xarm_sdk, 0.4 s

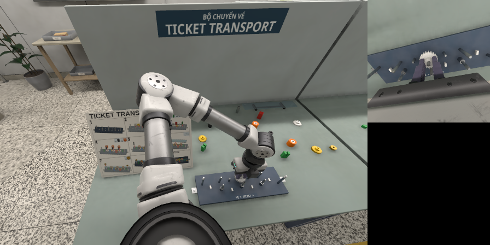R 477 -283 875, 0 0 -100, -1 -100 0, 19. Base. Camera 249 -10 1470, 69 -9 -72, -12 -99 0
arm.set_servo_cartesian([477.5, -283.3, 875.0, -179.7, 0.1, -0.5])
arm.set_gripper_position(144)
base.move(0.0, 0.0, 0.0)

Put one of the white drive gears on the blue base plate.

arm.set_servo_cartesian([478.2, -284.6, 864.7, -179.8, 0.1, -0.4])
arm.set_gripper_position(0)
